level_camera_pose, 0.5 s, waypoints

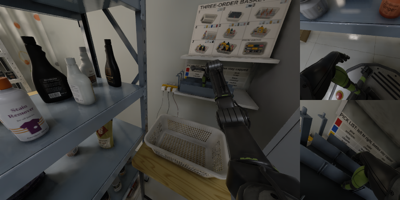R 399 260 705, 13 96 25, 45 -28 85, 74, tips 16 4 125, 21 94 126, 4 91 125, -13 92 121, -28 93 108. L -236 964 -144, 38 86 35, 89 -44 12, 96, tips 15 12 123, 21 -106 124, 4 -106 125, -13 -107 122, -28 -104 102. Base. Head -29 29. Camera 1364, 0 48 88, 100 0 0
R600565426513596525545472585074t500500500i500500500m500500500r500500500l500500500 L441741214538586535589456512096t500500500i500500500m500500500r500500500l500500500 B500500500 E500500

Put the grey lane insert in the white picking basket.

R591562409514596525545471585058t500534495i500488501m501491499r501495500l500497502
